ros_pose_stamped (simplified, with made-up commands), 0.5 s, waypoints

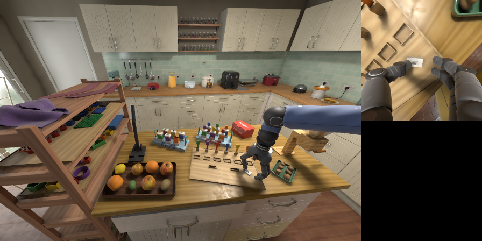R 566 -464 42, 1 -1 -100, -88 -48 -1, 50, tips 0 -37 176, 15 35 178, -15 35 178. Base. Head -5 30. Camera 145 -17 642, 87 -8 -50, -9 -100 -1
pose: {position: {x: 0.5658, y: -0.4638, z: 0.0422}, orientation: {x: 0.861, y: -0.508, z: 0.008, w: 0.001}}
gripper: {position: 0.0497}
thumb: {thumb_x: 0.0000, thumb_y: -0.0370, thumb_z: 0.1761}
index: {index_x: 0.0152, index_y: 0.0353, index_z: 0.1780}
middle: {middle_x: -0.0152, middle_y: 0.0351, middle_z: 0.1777}
base: {forward: 0.0000, left: 0.0000, turn_left: 0.000}
head: {pan: -0.090, tilt: 0.515}

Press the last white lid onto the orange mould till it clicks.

pose: {position: {x: 0.5711, y: -0.4603, z: 0.0528}, orientation: {x: 0.738, y: -0.675, z: 0.004, w: 0.002}}
gripper: {position: 0.0494}
thumb: {thumb_x: 0.0000, thumb_y: -0.0371, thumb_z: 0.1761}
index: {index_x: 0.0152, index_y: 0.0351, index_z: 0.1779}
middle: {middle_x: -0.0152, middle_y: 0.0352, middle_z: 0.1777}
base: {forward: -0.0001, left: -0.0001, turn_left: 0.000}
head: {pan: -0.088, tilt: 0.515}
